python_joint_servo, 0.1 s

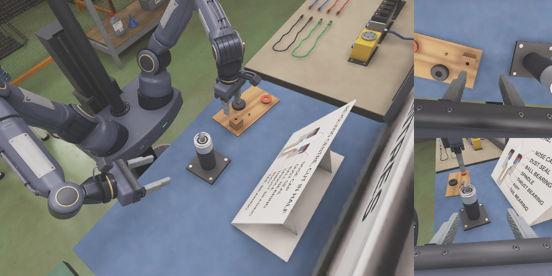R joints 11 15 -8 100 49 72 -116, 467 -184 245, 23 86 -45, 96 -27 0, 80. L joints 16 30 43 91 -39 79 36, 470 163 178, 0 0 -100, -1 -100 0, 55. Torso joints 505. Base. Camera 850 -328 832, -45 41 -79, 79 60 -14
right.servo_j([0.196, 0.268, -0.144, 1.749, 0.857, 1.260, -2.020])
right.gripper.move(0.080)
left.servo_j([0.288, 0.528, 0.757, 1.593, -0.685, 1.373, 0.634])
left.gripper.move(0.055)
torso.move(0.505)
base.move(0.000, 0.000, 0.000)

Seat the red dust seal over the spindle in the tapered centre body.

right.servo_j([0.195, 0.268, -0.144, 1.749, 0.857, 1.260, -2.020])
left.servo_j([0.409, 0.508, 0.724, 1.632, -0.695, 1.300, 0.516])
